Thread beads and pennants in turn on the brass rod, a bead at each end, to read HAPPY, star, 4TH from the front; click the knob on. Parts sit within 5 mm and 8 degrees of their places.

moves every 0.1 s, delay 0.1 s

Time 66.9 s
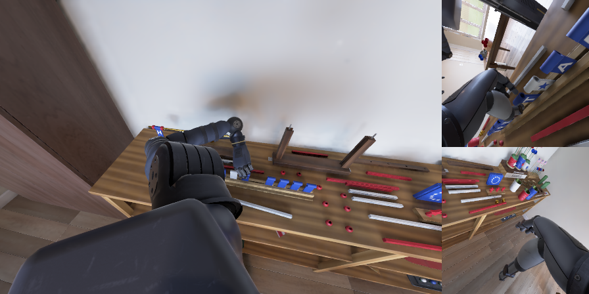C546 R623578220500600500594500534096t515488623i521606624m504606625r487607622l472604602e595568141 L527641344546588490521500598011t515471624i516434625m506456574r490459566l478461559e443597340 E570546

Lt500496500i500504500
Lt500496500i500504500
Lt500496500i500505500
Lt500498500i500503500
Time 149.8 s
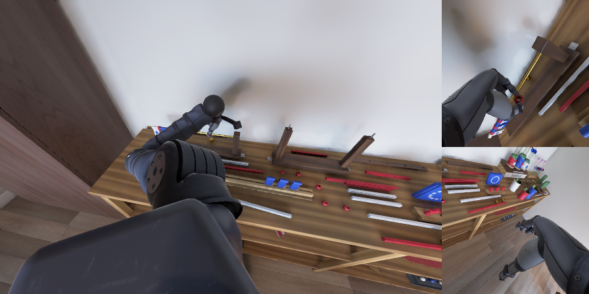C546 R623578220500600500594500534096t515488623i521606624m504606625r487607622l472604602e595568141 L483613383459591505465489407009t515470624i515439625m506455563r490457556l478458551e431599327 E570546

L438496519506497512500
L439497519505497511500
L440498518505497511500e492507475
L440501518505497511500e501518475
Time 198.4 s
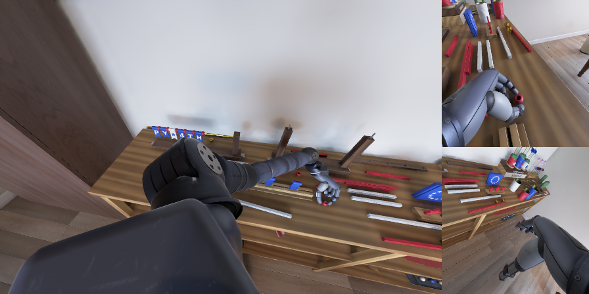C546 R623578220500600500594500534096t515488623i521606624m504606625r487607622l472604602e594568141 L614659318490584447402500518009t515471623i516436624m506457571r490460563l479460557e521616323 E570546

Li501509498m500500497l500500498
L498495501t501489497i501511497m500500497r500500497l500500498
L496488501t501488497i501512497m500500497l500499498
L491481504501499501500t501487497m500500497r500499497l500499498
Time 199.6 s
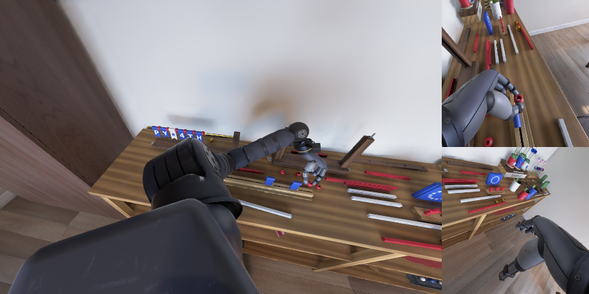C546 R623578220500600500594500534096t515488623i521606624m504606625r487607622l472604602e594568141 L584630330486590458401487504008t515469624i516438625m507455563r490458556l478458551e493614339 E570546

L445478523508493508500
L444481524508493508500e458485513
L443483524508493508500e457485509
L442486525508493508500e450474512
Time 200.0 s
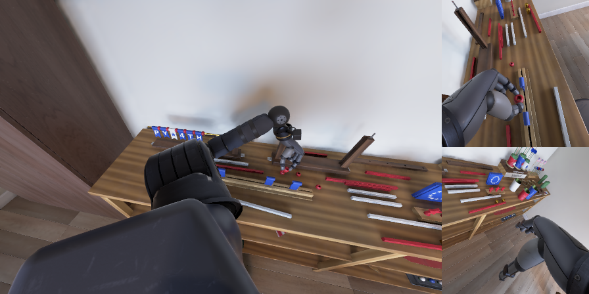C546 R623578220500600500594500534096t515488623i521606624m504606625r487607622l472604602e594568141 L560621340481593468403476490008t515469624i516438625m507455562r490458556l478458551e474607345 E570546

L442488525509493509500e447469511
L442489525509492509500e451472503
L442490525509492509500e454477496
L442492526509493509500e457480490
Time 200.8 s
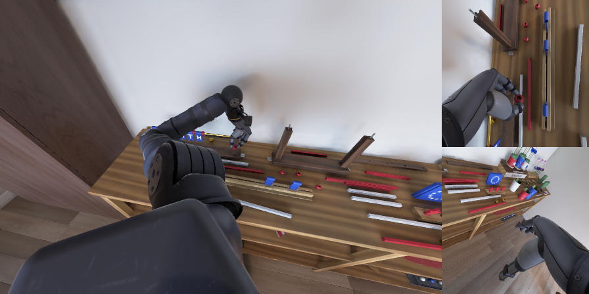C546 R623578220500600500594500534096t515488623i521606624m504606625r487607622l472604602e595568141 L508612363462592487417461460008t515469624i516438625m507455562r490458556l478458551e434589339 E570546

L441494527509491510500e477500477
L441495526509491510500e479501477
L440495526509492510500e480499477
L440495526509492510500e484501478
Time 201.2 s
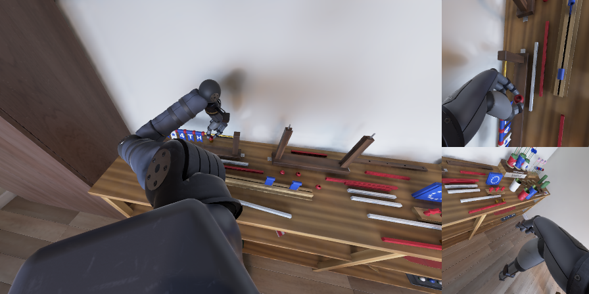C546 R623578220500600500594500534096t515488623i521606624m504606625r487607622l472604602e594568141 L482609375451587494429457444008t515469624i516438625m507455562r490458556l478458551e425589329 E570546

L440496526509491511500t503486496i502516494r500499499e486502479
L439498526509491511500e486498480
L439500526509492510500
L439502526509492510500e492506481
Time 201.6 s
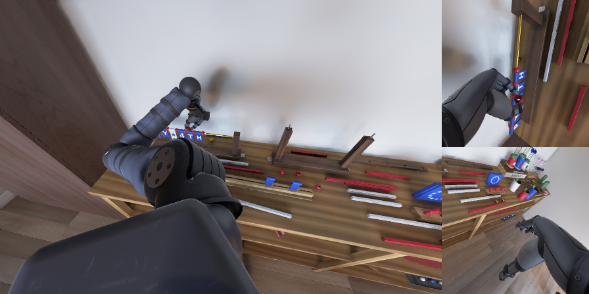C546 R623578220500600500594500534096t515488623i521606624m504606625r487607622l472604602e594568141 L456607386439580499444456430009t516470624i516438625m507455562r490457556l478458551e419588320 E570546

L439504526509492510500e502518485
L439507525509493510500e504519486
L439510525509493510500e506519488
L439514524509493510500e504514490
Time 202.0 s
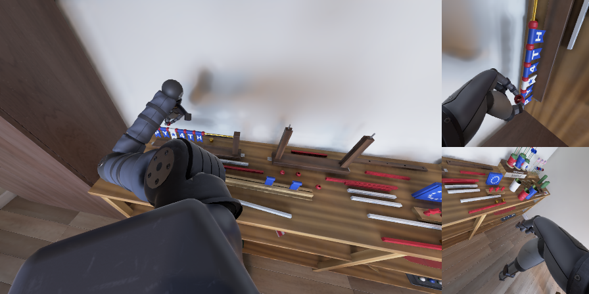C546 R623578220500600500594500534096t515488623i521606624m504606625r487607622l472604602e595568141 L434608396430572501457459420009t516470624i516438625m507455562r490457556l478458551e419593316 E570546

L440518524509493509500
L443521522509493509500
L447525520509494509500
L455527517507495507500
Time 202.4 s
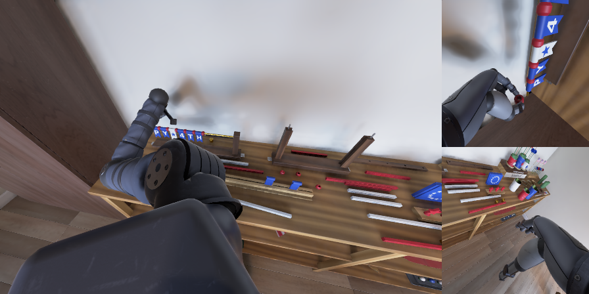C546 R623578220500600500594500534096t515488623i521606624m504606625r487607622l472604602e595568141 L408614407421562502472466410009t516470624i516438625m507455562r490457556l478458551e420597313 E570546

L464526514506496506500
L474523511505497505500t500485496
L482521506504498504500
L489514503
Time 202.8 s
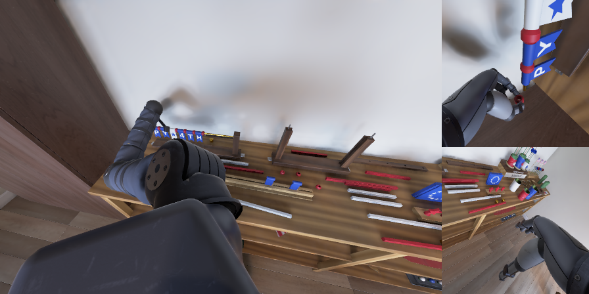C546 R623578220500600500594500534096t515488623i521606624m504606625r487607622l472604602e595568141 L392624414416554502480473406009t516470624i516438625m507455562r490457556l478458551e422599313 E570546

L495506500
hold
hold
hold
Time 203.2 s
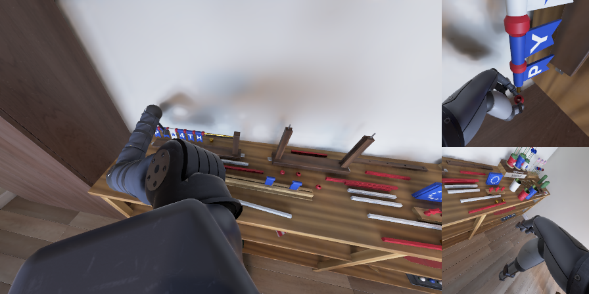C546 R623578220500600500594500534096t515488623i521606624m504606625r487607622l472604602e595568141 L390627415415553502482474405009t515470624i516439625m507455562r490457556l478458551e423600313 E570546

L500501500500499500500
L502501500
L510500499
L516499498
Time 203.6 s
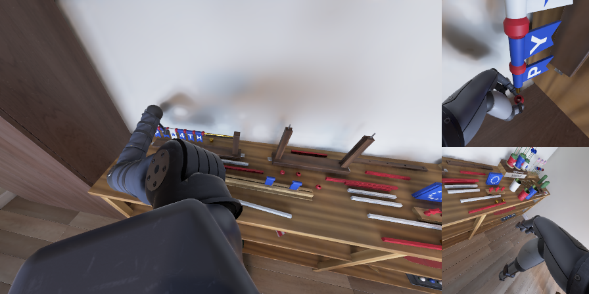C546 R624578220500600500594500534096t515488623i521606624m504606625r487607622l472604602e595568141 L392628415415553502482474405009t515470624i516439625m507455562r490457556l478458551e424601313 E570546

L516500498
L512500498
L510500498
L511500498
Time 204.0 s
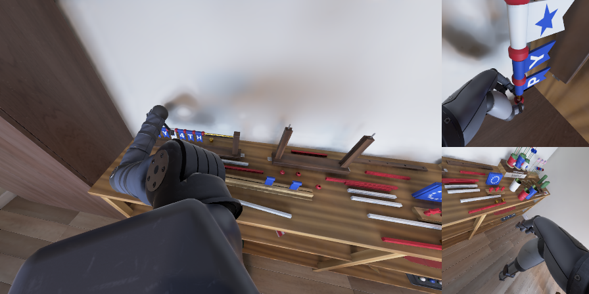C546 R623578220500600500594500534096t515488623i521606624m504606625r487607622l472604602e595568141 L397627414415553502482474405009t515470624i516439625m507455562r490457556l478458551e424603313 E570546

L516500497
L519500496
L517500497
L513500498t502484495i501514495
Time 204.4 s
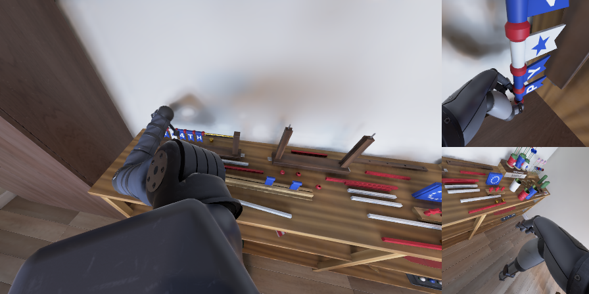C546 R623578220500600500594500534096t515488623i521606624m504606625r487607622l472604602e595568141 L404627413415553502482474405009t515470624i516439625m507455562r490457556l478458551e426604313 E570546

hold
hold
L500499500t502486496i502513496
Lt501494498i501506498
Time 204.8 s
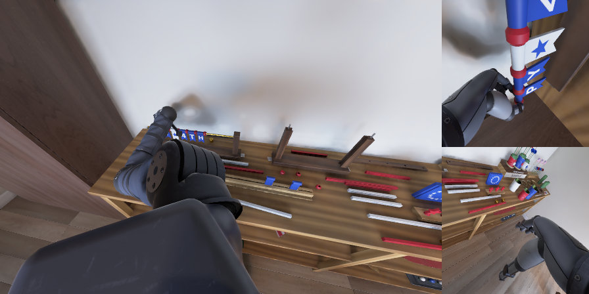C546 R623578220500600500594500534096t515488623i521606624m504606625r487607622l472604602e595568141 L406628412415553501482474405009t516470624i515439625m507455562r490457556l478458551e426605313 E570546

L500498501t500501500i500499500
L501497500t500502500i500498500
L508492498499503500500t500503500i500497500
L516486497498507500500t500504500i500497500
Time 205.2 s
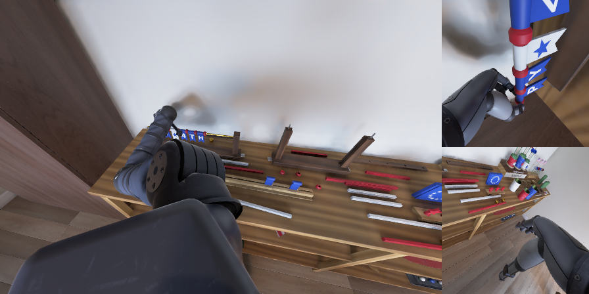C546 R623578220500600500594500534096t515488623i521606624m504606625r487607622l472604602e595568141 L408626412415553503481474405012t516473624i515436625m507455562r490457556l478458551e426604313 E570546

L525483493497512499500t500504500i500495500m500500502r500501502l500501502
L533483489495517498500i500495500m500501506r500502506l500501503
L542484484494522497500m500500507r500501504l501503504
L549485480493525497500m500500506r500502504l501501505
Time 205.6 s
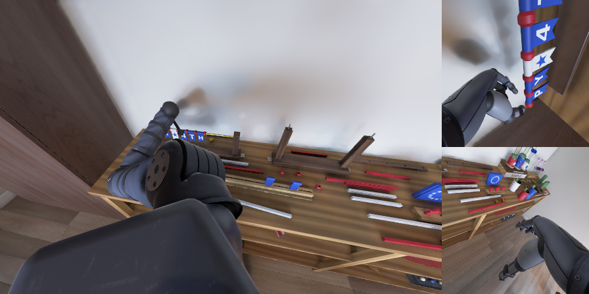C546 R623578220500600500594500534096t515488623i521606624m504606625r487607622l472604602e595568141 L420619409418555517461469413018t516476624i515431625m507456566r490459559l478459553e423603310 E570546

L554489477492527497500i500499500m500500506r500501505l500500503e498503488
L556494475492529496500t499501500l500500503e501506488
L557497474493529496500m499501503r500499503
L556500473493528496500r500500502l500500502
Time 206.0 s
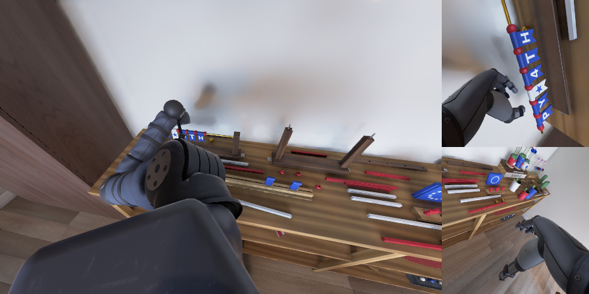C546 R623578220500600500594500534096t515488623i521606624m504606625r487607622l472604602e594568141 L444615400434561543428464441019t515477624i515430625m507456573r490460564l478461558e421603304 E570546

L556502472493528496500m500500501
L556503471493528496500l500500501e504506499
L555505471493528496500e511513502
L556506472494527496500e509509506
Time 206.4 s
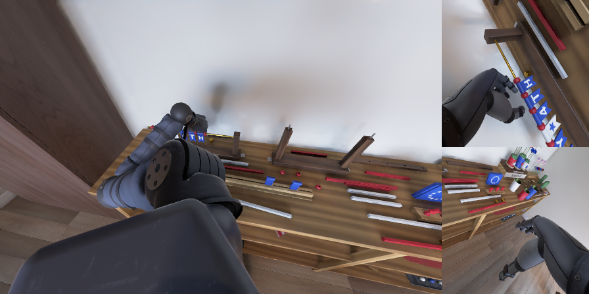C546 R623578220500600500594500534096t515488623i521606624m504606625r487607622l472604602e595568141 L473617386463570561408464485019t515477624i516430625m507456574r490460566l478461559e422605303 E570546

L556506473494527496500e505503510
L555506473494527495500
L555507473494527494500
L556508473495527494500
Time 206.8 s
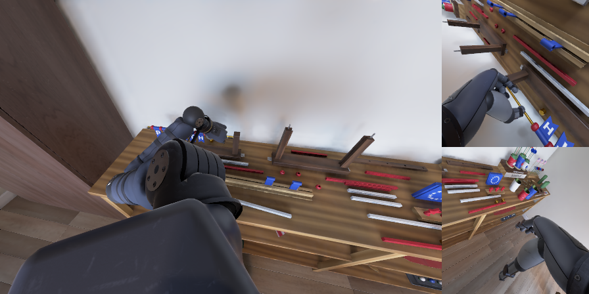C546 R623578220500600500594500534096t515488623i521606624m504606625r487607622l472604602e595568141 L499620374493577564408470526019t515477624i516430625m507456574r490460566l478461559e425605308 E570546

L556508473495527494500
L556507473494528494500
L555507474495529494500
L555508475495529493500
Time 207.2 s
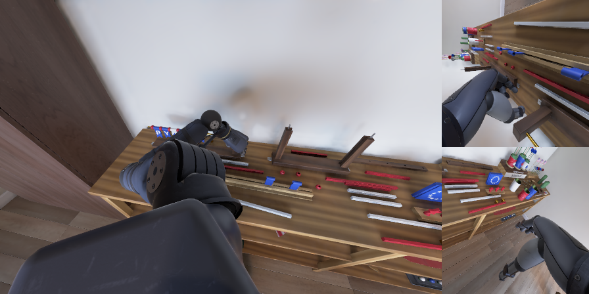C546 R623578220500600500594500534096t515488623i521606624m504606625r487607622l472604602e595568141 L521623363521580556423479560019t515477624i516430625m507456574r490460566l478461559e429605316 E570546

L555507475495529494500
L554507475495529494500e534499537
L554507475495530495500e540499536
L554507475495530495500e547497536
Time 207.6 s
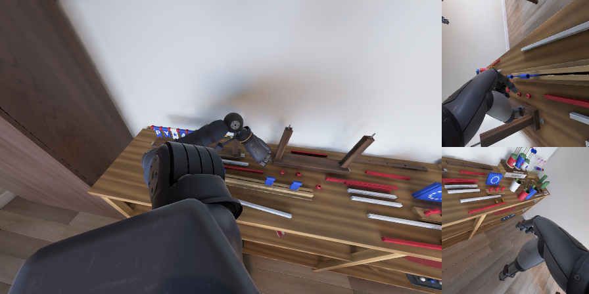C546 R623578220500600500594500534096t515488623i521606624m504606625r487607622l472604602e595568141 L546626350548580534455489589019t515477624i516430625m507456574r490460566l478461559e441604332 E570546

L553508476496530495500e552498531
L551509477496529496500e558504523
L545509480496525497500
L539508483497522497500
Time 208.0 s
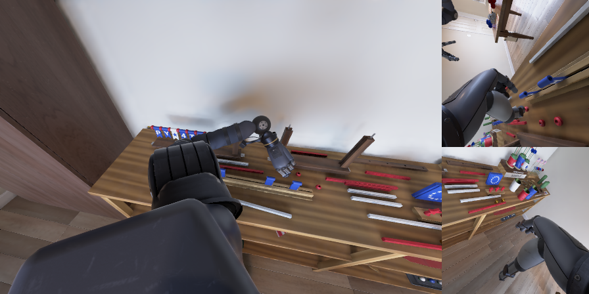C546 R623578220500600500594500534096t515488623i521606624m504606625r487607622l472604602e595568141 L569629338562579505497497600019t515477624i516430625m507456574r490460566l478461559e464604345 E570546

L530507486498517497500
L521506490498512498500
L511504495499507499500
hold
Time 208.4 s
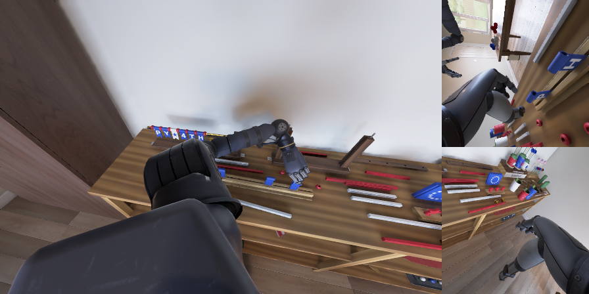C546 R623578220500600500594500534096t515488623i521606624m504606625r487607622l472604602e594568141 L581633332563576487521500598019t515477624i516430625m507456574r490460566l478461559e484608346 E570546

hold
L499499500
L500500500
L500506500
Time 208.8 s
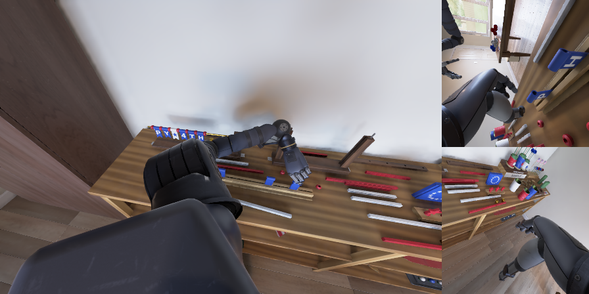C546 R623578220500600500594500534096t515488623i521606624m504606625r487607622l472604602e595568141 L581632332563576487521500598019t515477624i516430625m507456574r490460566l478461559e484608346 E570546

L500513500
L499516500500500501500
L499516500
L500513500
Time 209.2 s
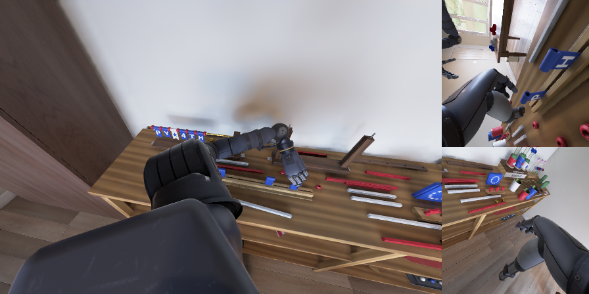C546 R623578220500600500594500534096t515488623i521606624m504606625r487607622l472604602e595568141 L581639332563577487521500598019t515477624i516430625m507456574r490460566l478461559e484609344 E570546

L500510500
hold
hold
hold
